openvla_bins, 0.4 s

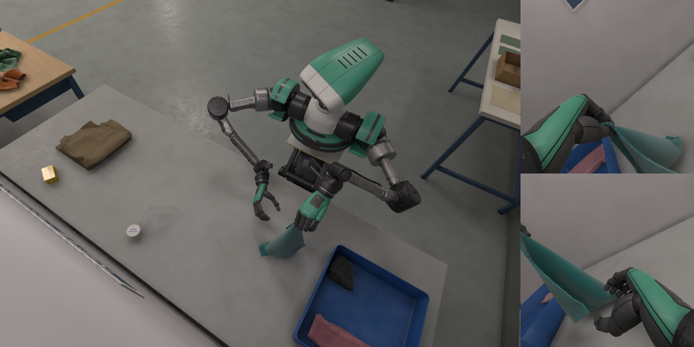R 53 172 1158, 62 78 -7, -72 52 -46, 50, tips 15 14 124, 21 80 126, 4 80 125, -13 80 122, -27 82 110. L 134 171 910, -22 72 66, 60 -43 67, 0, tips 15 -41 126, 20 -55 127, 2 -50 127, -13 -47 121, -28 -49 110. Base. Camera 1161, 5 -57 -82

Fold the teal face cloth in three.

154 156 126 131 140 132 144 128 127 128 128 128 128 128 129 128 128 129 128 128 128 128 128 128 128 128 128 128 0 128 128 128 128 128 128 128 128 128 128 128 128 128 128 128 128 128 128
